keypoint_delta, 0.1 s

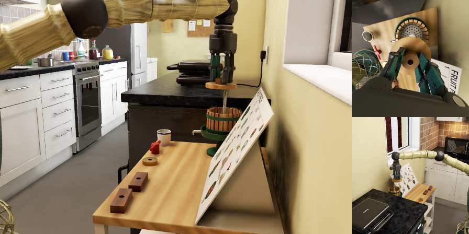R 158 113 1123, -1 100 0, 76 0 -65, 36. Camera 400, 0 22 98, 100 -1 0

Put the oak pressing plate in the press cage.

R516505527508500494496499504
